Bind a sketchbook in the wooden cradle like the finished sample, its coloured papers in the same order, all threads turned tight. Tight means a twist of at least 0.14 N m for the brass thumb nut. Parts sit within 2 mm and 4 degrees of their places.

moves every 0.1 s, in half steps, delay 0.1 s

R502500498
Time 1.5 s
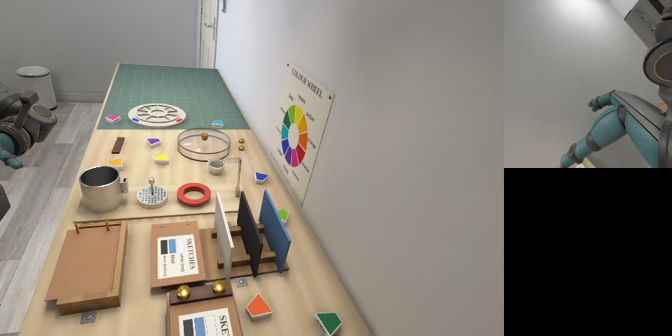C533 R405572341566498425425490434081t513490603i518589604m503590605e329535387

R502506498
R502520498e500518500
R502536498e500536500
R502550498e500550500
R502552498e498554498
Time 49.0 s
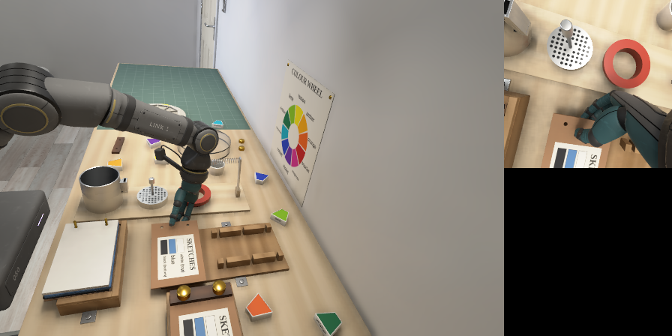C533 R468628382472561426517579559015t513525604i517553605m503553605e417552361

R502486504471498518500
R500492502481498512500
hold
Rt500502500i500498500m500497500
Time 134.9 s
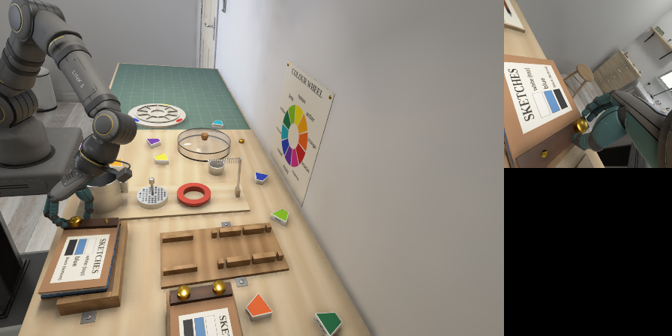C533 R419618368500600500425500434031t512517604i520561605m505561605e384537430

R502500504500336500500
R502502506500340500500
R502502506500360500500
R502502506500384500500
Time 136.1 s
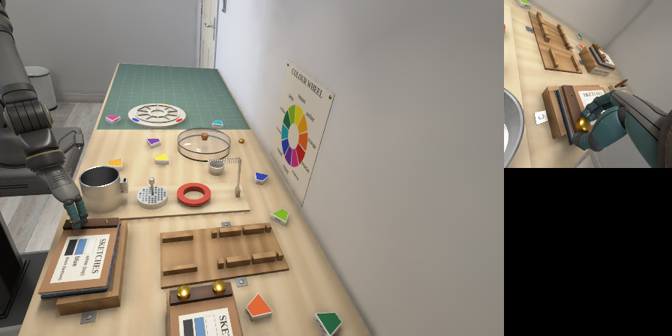C533 R418619369499600501573501432031t512517604i520561605m505561605e355525431

R504498500500428498500
R506496500500418496500
R506496500500400496500
R506498500500376496500
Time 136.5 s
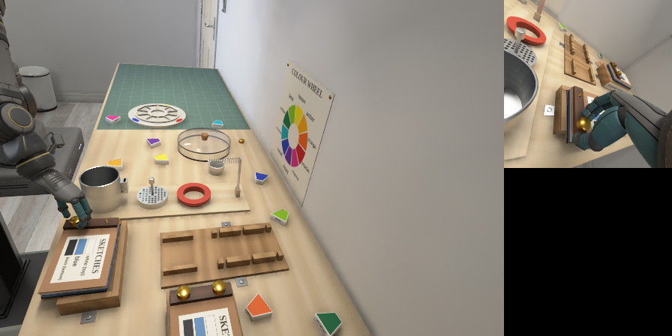C533 R418619369499600501593501464031t512517604i520561605m505561605e357526428

R504498498500354498500
R502500498500342498500
R500500500502338498500
R498500502502336498500
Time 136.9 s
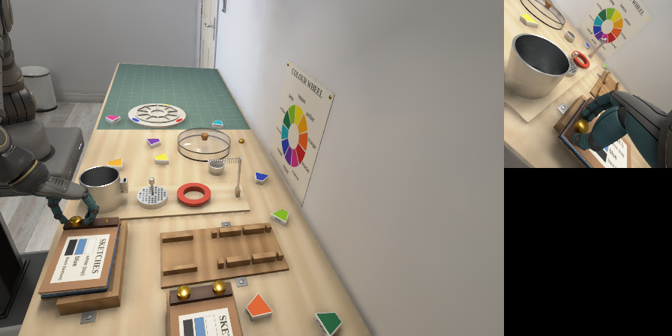C533 R419618368499600499593501538031t512517604i520561605m505561605e366530418

R498500502502336500500
R498500502502336500500i500501500m500499499
R500500502502336502500t501504500i500496500m500495499
R500500500502338502500m500495500
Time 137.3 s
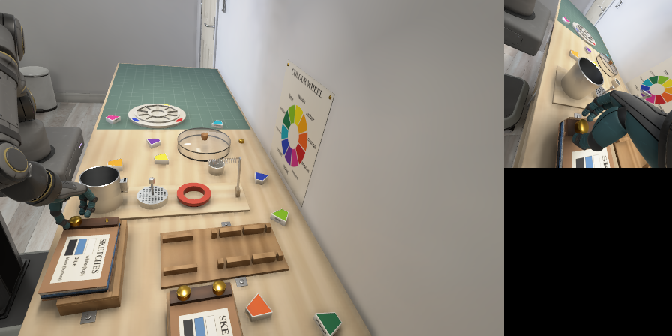C533 R419618369500600499530501595031t512517604i520561605m505561605e377541407

R502498500502368502500t500504500
R502498500502416502500t500504500i500496500m500496500
Ri500496500m500495500
Rt500499500m500495500
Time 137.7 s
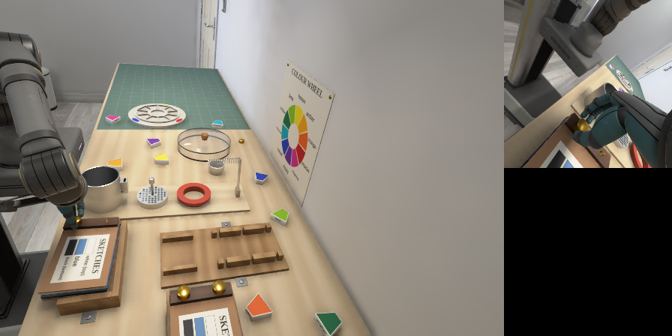C533 R419618368500600500465500594021t513521604i520556605m505555605e384548403

Rt500498500i500496500m500496500
Ri500496500m500495500
Rm501500500
R500500500500528500500i500496500m500501500
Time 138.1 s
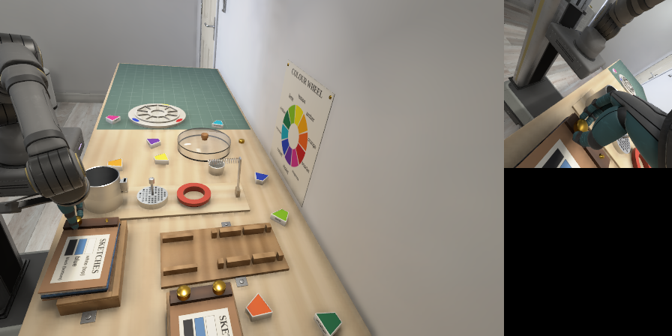C533 R419618369500600500461500592019t513520604i520552605m505551606e385549403

R500500500500574500500t500505500i500499500m500498499
R500500500500614500500t501509498i500497499m500495498
R500498500498640498500
R500498500500650500500t501508498
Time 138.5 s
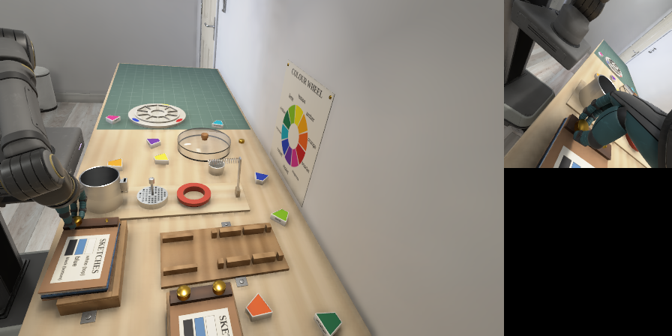C533 R419619369500600500498500600016t512522604i520550605m506551605e382547403

R500498500500654500500t501509498i499497499m499495498
R500498498500656500500t502511498i499496499m499494498
R500498498500656500500t502512497i499495498m499493497
R498498498500656498500t503513496
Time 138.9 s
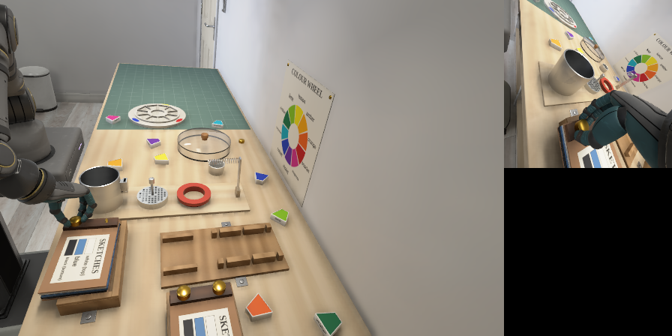C533 R419619368499600499572501570015t512523604i520550605m505550605e373537409

R498498500500654498500t502515496i499494498m500492497
R496498500500652498500
R496498500500646500500
R496498502500632500500m500491496
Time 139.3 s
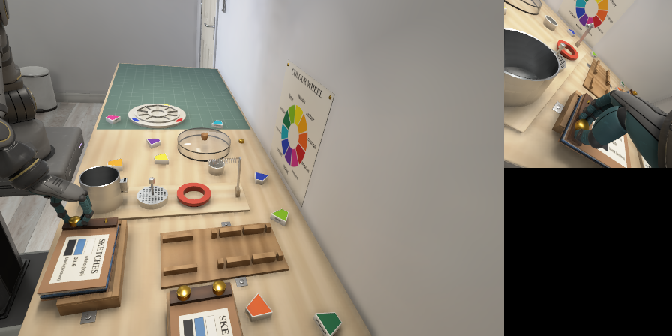C533 R419619368500600500600500495014t512523604i520550605m505551605e362529421

R498498502500604500500
R500498502498580498500
R502498504498562498500t504512496i498492497m499490496
R502498504498554498500
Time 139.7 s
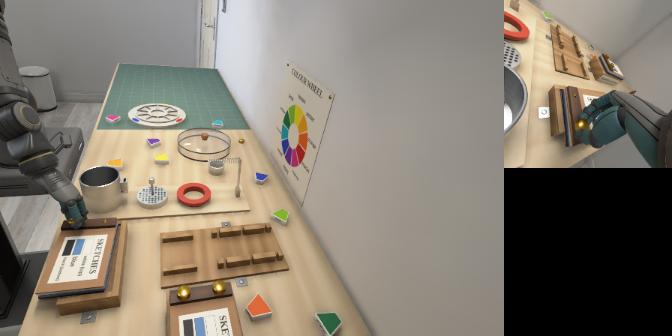C533 R418619368499600501581501441014t511525604i521551605m506552606e355526429

R504498504500548500500
R504498504500550500500
R504498504500552502500
R504498502498554502500
